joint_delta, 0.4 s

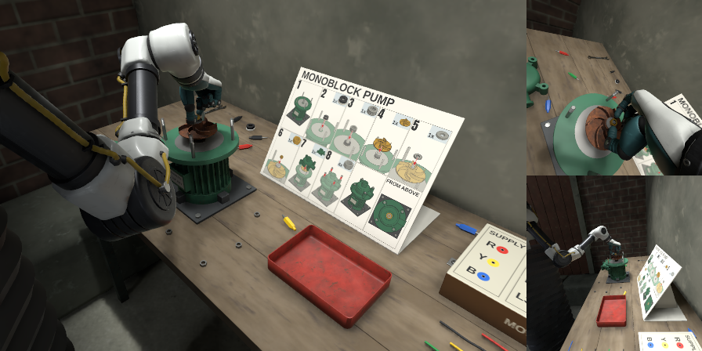R joints 14 21 102 10 -80 20, 505 -370 203, 1 1 -100, 96 -30 0, 9, tips 18 30 106, 18 64 108, 7 44 68, -10 41 59, -21 39 54. Torso joints 443. Base. Camera -301 -445 592, 82 -7 -57, -10 -100 -1

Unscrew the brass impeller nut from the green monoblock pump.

R585358373144373860494t500502500i501494500m499500506r500499507l501501505 B500500500
